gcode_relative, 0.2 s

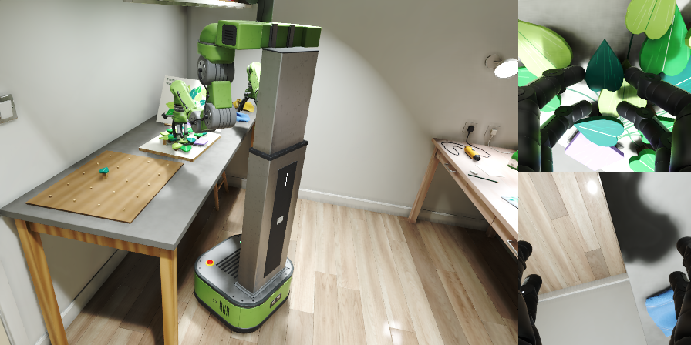R 410 -430 135, 0 1 -100, 97 24 0, 126, tips 18 -74 147, 18 74 147, -18 74 147, -18 -74 147. L 465 67 64, 1 1 -100, 93 -37 1, 34, tips 18 25 147, 18 -26 147, -18 -20 145, -18 20 145. Base. Camera -820 1069 714, 53 -72 -45, -77 -63 10

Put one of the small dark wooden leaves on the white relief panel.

T2 G91 G1 X-0.3 Y-0.1 Z3.7 A0.0 B0.0 C0.0 S39.9
T2 M100 (thumb) 0.0 3.9 0.2
T2 M100 (index) 0.0 -2.5 0.1
T2 M100 (middle) 0.0 -2.6 0.0
T2 M100 (ring) 0.0 2.6 0.0
